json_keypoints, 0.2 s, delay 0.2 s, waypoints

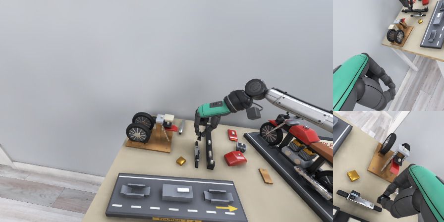R 567 -264 83, 3 9 -100, 49 87 9, 0, tips 15 38 124, 16 54 125, 7 45 63, -10 43 56, -22 42 51. L 469 300 293, -1 0 -100, -57 82 0, 0, tips 14 -36 122, 18 -47 124, 6 -44 64, -10 -43 57, -22 -42 52. Base. Camera 218 -24 424, 81 -24 -54, -24 -97 7
{"right": {"points": [563.0, -274.4, 202.3, 562.0, -272.7, 81.9, 571.8, -255.4, 83.7], "thumb": [15.3, 38.3, 123.7], "index": [16.3, 54.4, 125.1], "middle": [6.6, 44.9, 62.8], "ring": [-10.1, 42.5, 56.0], "little": [-21.8, 41.7, 50.8]}, "left": {"points": [470.0, 299.9, 413.4, 463.6, 308.0, 293.4, 475.0, 291.6, 293.3], "thumb": [13.6, -36.1, 122.1], "index": [18.1, -46.7, 123.8], "middle": [6.4, -44.3, 63.6], "ring": [-9.8, -42.8, 56.6], "little": [-21.8, -41.8, 51.6]}, "base": [0.0, 0.0, 0.000]}

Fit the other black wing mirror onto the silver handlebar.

{"right": {"points": [562.3, -274.3, 181.9, 562.2, -272.7, 61.5, 572.1, -255.4, 63.3], "thumb": [17.0, 47.9, 120.6], "index": [17.9, 44.3, 121.1], "middle": [6.5, 44.9, 62.6], "ring": [-10.4, 42.0, 55.8], "little": [-21.4, 41.7, 50.7]}, "left": {"points": [470.2, 299.4, 412.6, 463.5, 307.7, 292.7, 475.0, 291.3, 292.5], "thumb": [16.2, -46.1, 118.6], "index": [20.7, -36.5, 118.5], "middle": [6.4, -44.3, 67.2], "ring": [-9.8, -41.8, 59.4], "little": [-21.4, -41.0, 52.1]}, "base": [-0.1, 0.1, 0.001]}
